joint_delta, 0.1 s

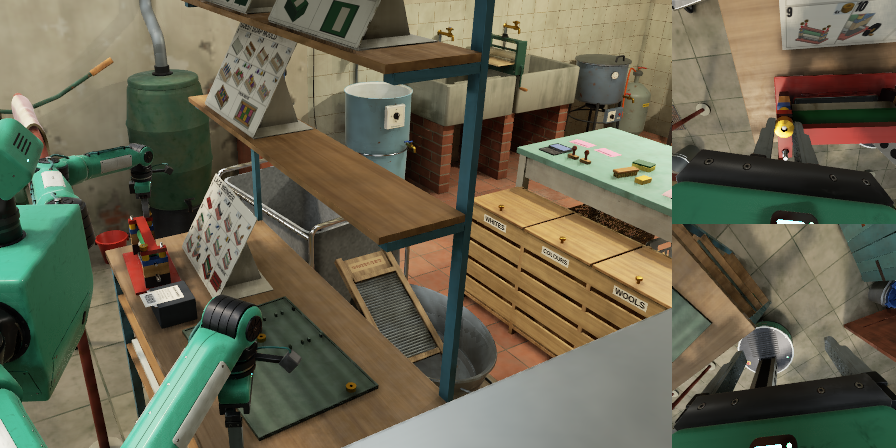R joints 72 53 -53 116 -90 115 -120, 505 -278 1186, 0 0 -100, 0 -100 0, 110. L joints 96 118 -103 58 91 -82 -49, 73 938 1026, -1 0 -100, 17 -99 0, 24. Torso joints 746. Base. Camera 621 -1097 1957, 5 90 -44, 100 -5 0

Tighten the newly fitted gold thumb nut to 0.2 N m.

R500499500499500500500500 L500497500495504502235476 B500500500
